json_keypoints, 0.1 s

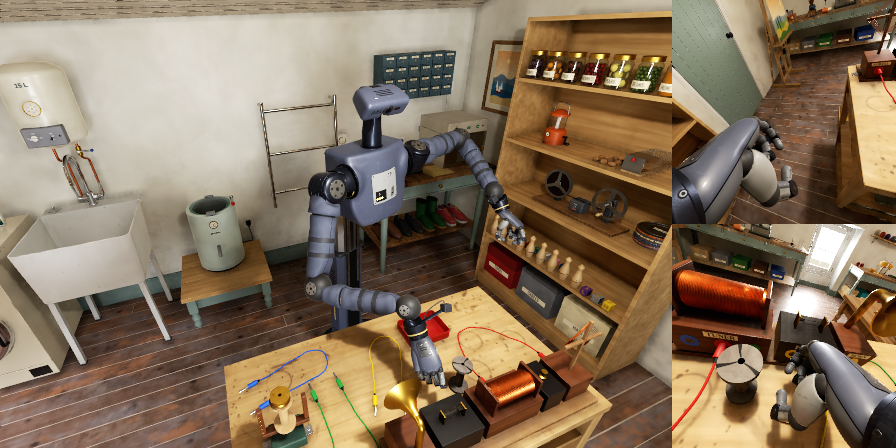R 588 -254 911, 22 28 -94, 78 -62 0, 14, tips 17 27 107, 17 68 108, 6 44 74, -10 40 66, -21 39 60. L 440 402 1003, 9 -35 -93, -97 -26 0, 14, tips 17 -26 106, 17 -68 108, 7 -44 74, -10 -40 66, -21 -40 59. Base. Camera 895 -862 1798, -67 54 -50, 64 76 -4
{"right": {"points": [561.6, -286.6, 1023.4, 574.5, -242.9, 911.0, 601.1, -264.2, 911.0], "thumb": [16.9, 26.7, 106.7], "index": [17.2, 67.6, 107.7], "middle": [6.1, 43.9, 74.1], "ring": [-9.8, 40.3, 66.3], "little": [-21.2, 39.1, 59.6]}, "left": {"points": [429.5, 443.5, 1114.6, 423.8, 397.5, 1002.6, 457.1, 406.3, 1002.6], "thumb": [17.0, -26.3, 106.2], "index": [17.3, -67.6, 107.6], "middle": [6.5, -43.9, 73.8], "ring": [-10.1, -40.3, 65.7], "little": [-21.4, -39.6, 59.2]}, "base": [0.0, 0.0, 0.000]}

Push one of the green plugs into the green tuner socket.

{"right": {"points": [565.8, -270.5, 995.6, 579.3, -226.8, 883.3, 605.9, -248.7, 883.3], "thumb": [16.6, 26.2, 106.6], "index": [17.1, 67.7, 107.7], "middle": [6.0, 43.9, 74.2], "ring": [-9.8, 40.4, 66.9], "little": [-20.5, 39.1, 59.5]}, "left": {"points": [429.4, 443.2, 1114.7, 423.8, 397.2, 1002.7, 456.9, 405.9, 1002.7], "thumb": [16.9, -26.7, 106.2], "index": [17.0, -67.5, 107.6], "middle": [6.5, -43.9, 73.9], "ring": [-10.2, -40.2, 65.6], "little": [-21.9, -39.7, 58.6]}}
